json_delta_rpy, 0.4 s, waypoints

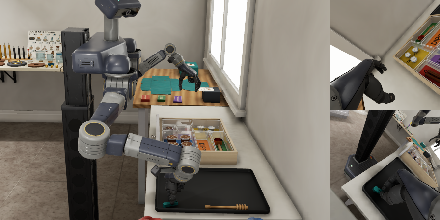R 275 -403 808, -1 0 -100, -28 96 0, 0, tips 16 38 124, 16 56 126, 7 43 74, -10 40 66, -21 39 60. L 397 420 982, 0 0 -100, -97 26 0, 70, tips 15 -4 124, 24 -89 126, 6 -89 125, -10 -40 66, -21 -39 60. Base. Camera 211 -1525 1531, 3 94 -33, 100 -2 2

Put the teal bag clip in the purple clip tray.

{"right": {"position": {"x": 0.5, "y": 0.6, "z": -1.1}, "rotation": {"roll": 0.3, "pitch": 0.1, "yaw": 0.6}, "grip": 0.01, "thumb": {"thumb_x": -1.4, "thumb_y": -5.3, "thumb_z": 0.3}, "index": {"index_x": -0.6, "index_y": 3.2, "index_z": 0.1}, "middle": {"middle_x": 0.0, "middle_y": 0.0, "middle_z": -0.5}, "ring": {"ring_x": -0.1, "ring_y": 0.1, "ring_z": -0.5}, "little": {"little_x": -0.3, "little_y": 0.2, "little_z": -0.2}}, "left": {"position": {"x": 0.4, "y": 0.5, "z": 0.0}, "grip": 0.74, "thumb": {"thumb_x": 0.1, "thumb_y": 0.1, "thumb_z": -0.1}, "index": {"index_x": 0.0, "index_y": -0.2, "index_z": 0.0}, "middle": {"middle_x": -0.2, "middle_y": -0.4, "middle_z": -0.1}, "ring": {"ring_x": 0.0, "ring_y": 0.0, "ring_z": 0.1}, "little": {"little_x": 0.2, "little_y": 0.0, "little_z": 0.0}}}
